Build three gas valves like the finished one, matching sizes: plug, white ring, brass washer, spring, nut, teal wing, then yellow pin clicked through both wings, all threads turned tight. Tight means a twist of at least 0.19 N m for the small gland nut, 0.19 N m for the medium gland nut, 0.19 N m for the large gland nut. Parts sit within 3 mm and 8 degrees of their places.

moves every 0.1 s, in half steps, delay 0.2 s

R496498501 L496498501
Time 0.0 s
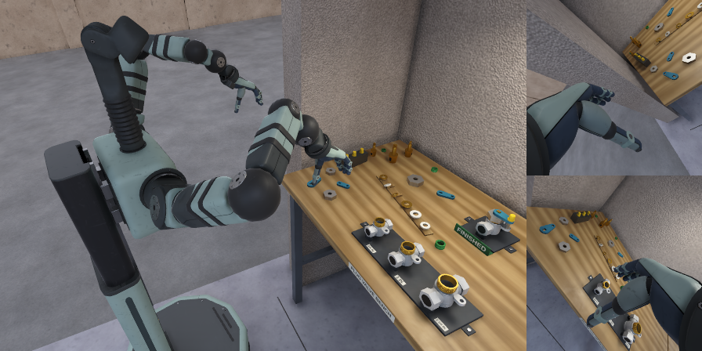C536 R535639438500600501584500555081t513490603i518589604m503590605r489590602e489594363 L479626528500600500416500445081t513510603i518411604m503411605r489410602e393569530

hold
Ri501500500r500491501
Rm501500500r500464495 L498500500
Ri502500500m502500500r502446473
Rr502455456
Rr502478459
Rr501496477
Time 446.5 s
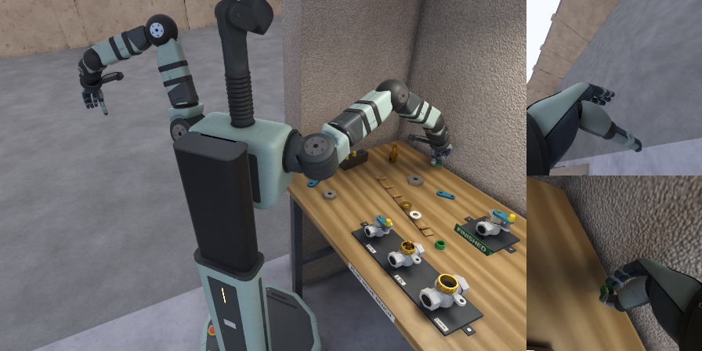C536 R652691525500600500574500567017t513524604i520553605m505554605r491534551e583600480 L341624539498600501570503428081t513510603i518411604m503411605r489410602e422556510

R500468498t500508498r500501498
R500488498
hold
hold
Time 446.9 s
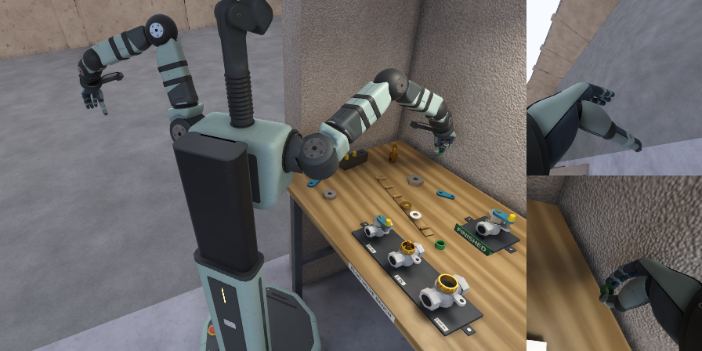C536 R652682525500600500574500567017t513524604i520553605m505554605r491535549e582595479 L341624539498600501570503428081t513510603i518411604m503411605r489410602e422556510

Rr500501499 B499500499
B493502491
B480505475
B466508457
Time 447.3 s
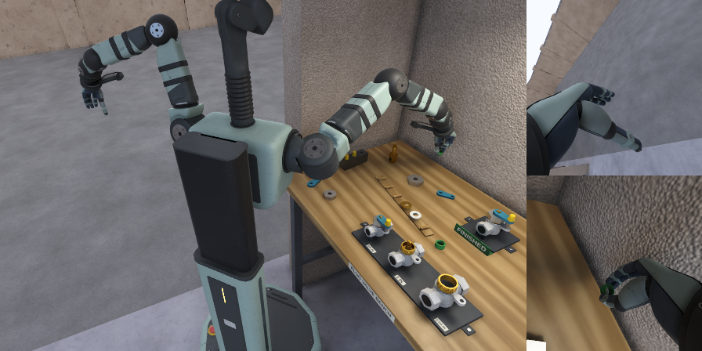C536 R652682523500600500574500567017t513524604i520553605m505554605r491535548e581595477 L342624540497600501569503428081t513510603i518411604m503411605r489410602e422556509

B456511444
B450513436
B447514433
B449513435
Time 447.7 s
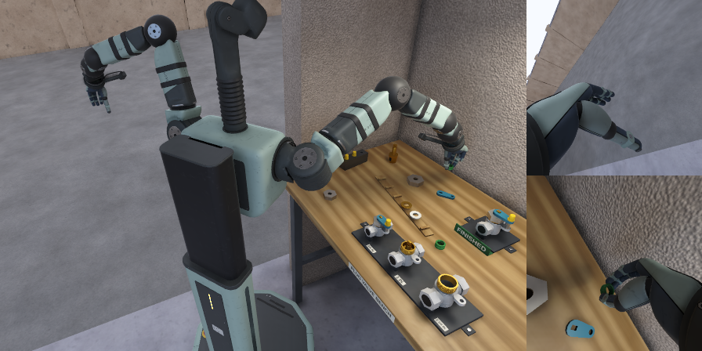C536 R650682488500600500582500557017t513524604i520553605m505554605r491536548e572595447 L344624544498600502559503419081t513510603i518411604m503411605r489410602e419556503

B457511444
B468508458
R503502506 B481505475
hold
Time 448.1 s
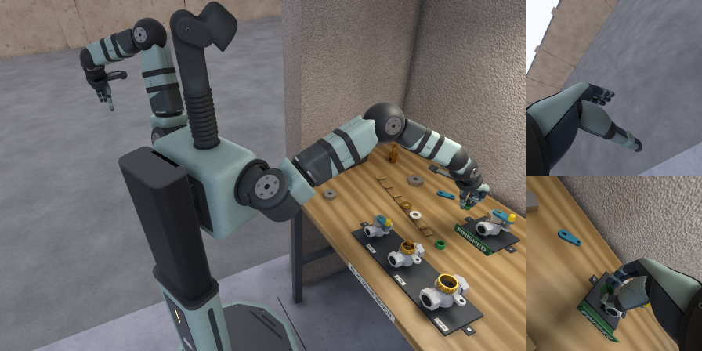C536 R639681440500600500591500541017t513524604i520553605m505554605r491536548e557596417 L348624550498600502544503410081t513510603i518411604m503411605r489410602e416556498

hold
hold
hold
hold
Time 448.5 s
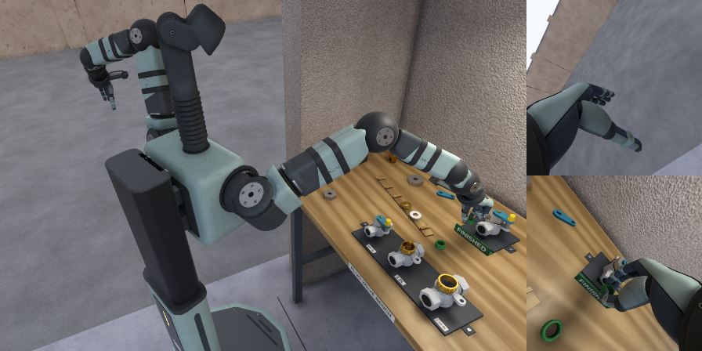C536 R638682434500600500592500539017t513524604i520553605m505554605r491536548e556596414 L350624552498600502541502409081t513510603i518411604m503411605r489410602e416556497

hold
hold
hold
hold
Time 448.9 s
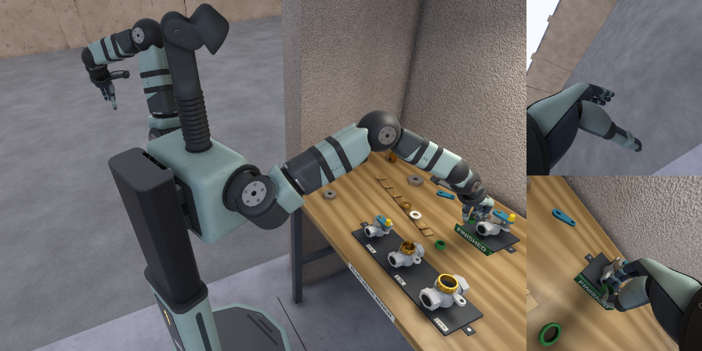C536 R637682433500600500592500539017t513524604i520553605m505554605r491536548e556595414 L349624551498600502541503409081t513510603i518411604m503411605r489410602e415556497

hold
R476494490500494500500
R450486482500486500500
R425480471500478500500
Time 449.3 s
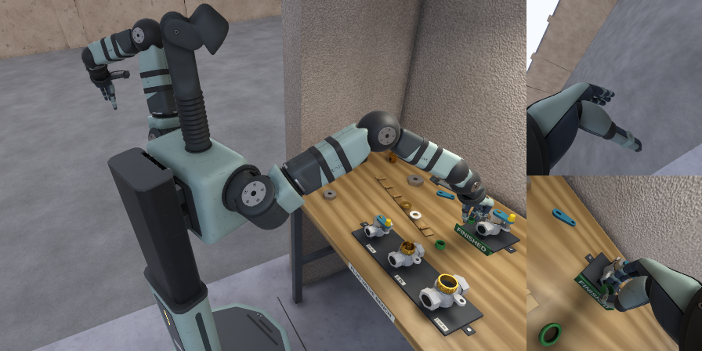C536 R637682433500600500592500539017t513524604i520553605m505554605r491536548e555594414 L350624552498600502541503409081t513510603i518411604m503411605r489410602e416556497

R408478466500474500500
R399478463502472502500
R397480464502470502500t500510497i500496499r500501499
R397482462500468502500t501511497m499494498
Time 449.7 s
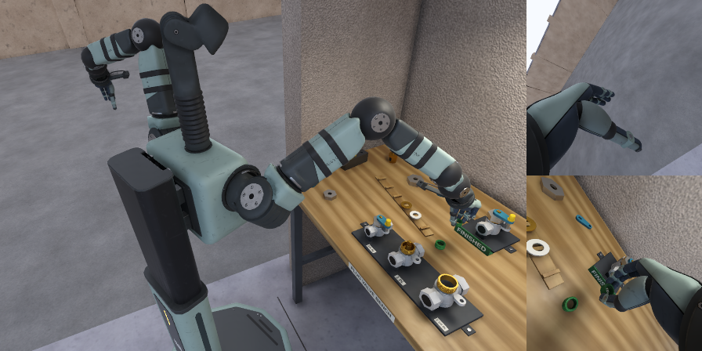C536 R618677426500600500583500556017t513524604i520553605m505554605r491536548e548582410 L349624552498600502541503409081t513510603i518411604m503411605r489410602e415556497

R399482463500470502500
R410484468500474502500
R425488473500478502500
R442494479500482502500i499495499
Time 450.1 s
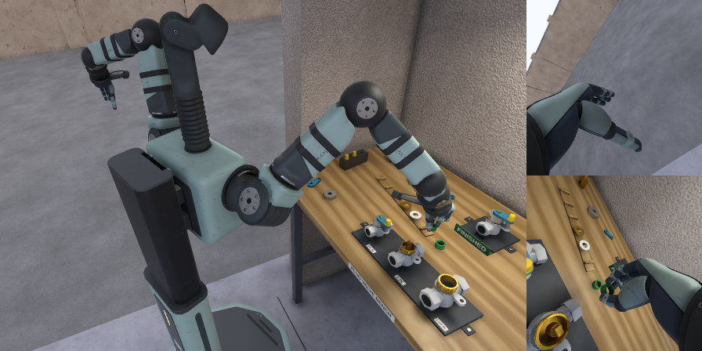C536 R598673419500600501570499572016t513524604i520553605m505554605r491537547e541572404 L349624552498600502541503409081t513510603i518411604m503411605r489410602e416556497

R457500485500486502500
R472506488
R485512492500496500500
hold
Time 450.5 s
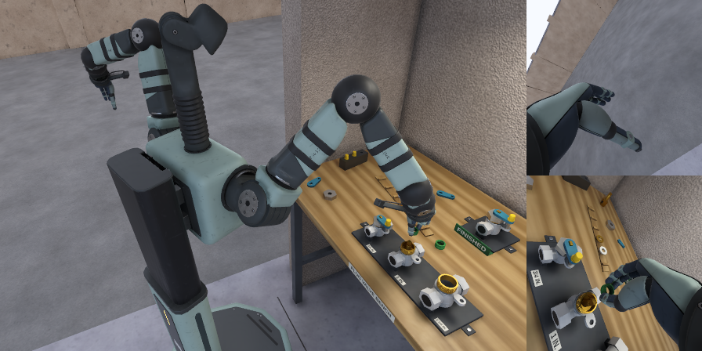C536 R588673415500600501562500578016t513524604i520553605m505554605r491537547e538570400 L349624552498600502541503409081t513510603i518411604m503411605r489410602e416556497

hold
R498500498
hold
hold
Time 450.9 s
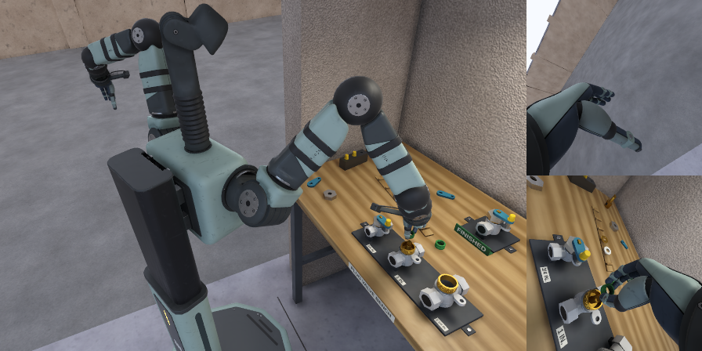C536 R587674415500600501561499579016t513524604i520553605m505554605r491537547e539570400 L349624552498600502541503409081t513510603i518411604m503411605r489410602e416556497

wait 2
R499502494500500502500
R498506490
R498508488
R498506488
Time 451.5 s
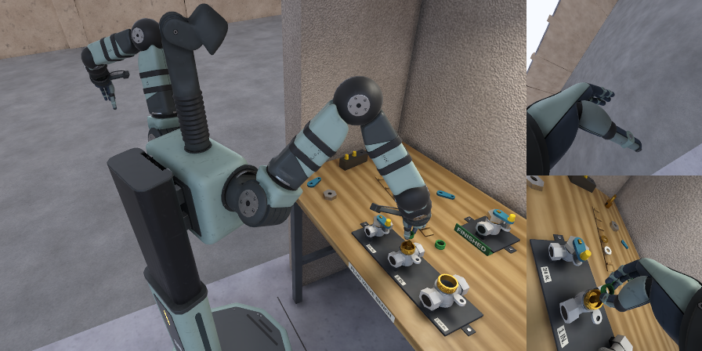C536 R587675414499600501561500579016t513524604i520553605m505554605r491537547e540571399 L349624552498600502541503409081t513510603i518411604m503411605r489410602e416556497

R499504492
hold
R498504498
R498510498
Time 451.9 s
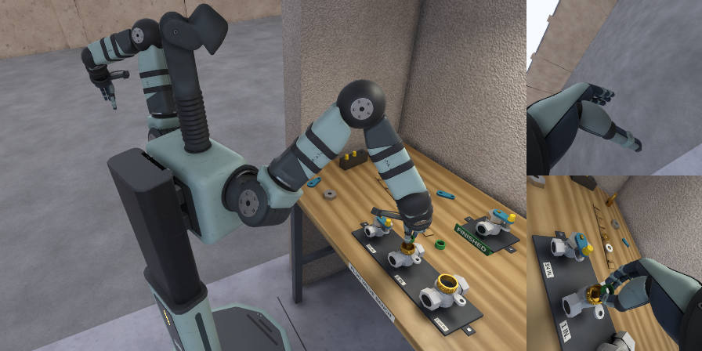C536 R587676413499600501561500579016t513524604i520553605m505554605r491537547e541572398 L349624552498600502541503409081t513510603i518411604m503411605r489410602e416556497

R498514498
R500514498500496502500
R500512498500486502500
R498508500500474500500
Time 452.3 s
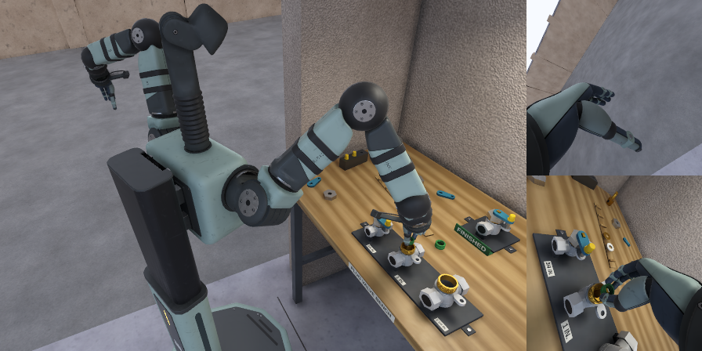C536 R587679413498600501561500580016t513524604i520553605m505554605r491537547e543573398 L349624552498600502541503409081t513510603i518411604m503411605r489410602e416556497

R498508500502466500500
R498508498502464500500
R498508498500464500500
R498506500500468500500t500508498i499496499m501495498
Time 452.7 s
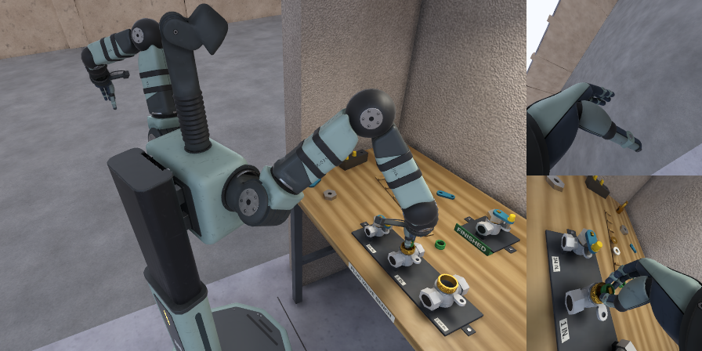C536 R587681413498600501541500591016t513524604i520552605m505554605r491537547e546577395 L349624552498600502541503409081t513510603i518411604m503411605r489410602e416556497

R498504500500480500500t500503500i500499500m500498500
Rt500499500i500501500m500501500
R498500498
Ri500502500m500502500
